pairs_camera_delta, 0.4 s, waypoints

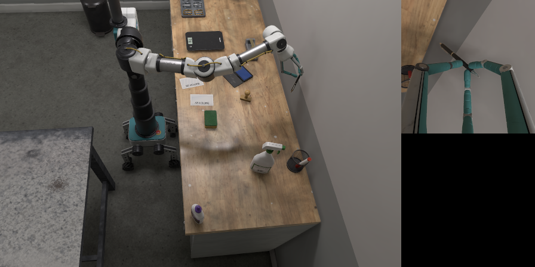R 525 -319 1578, 64 50 59, 77 -45 -45, 13, tips 0 -20 199, 9 2 197, -8 3 197. Base. Camera 2523, 5 -49 -87

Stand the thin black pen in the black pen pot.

position x=+0 y=+2 z=-1 grip=-13 index index_x=-13 index_y=-2 index_z=-4 middle middle_x=+13 middle_y=-2 middle_z=-5 | base forward=-2 left=-115 turn_left=+0.1
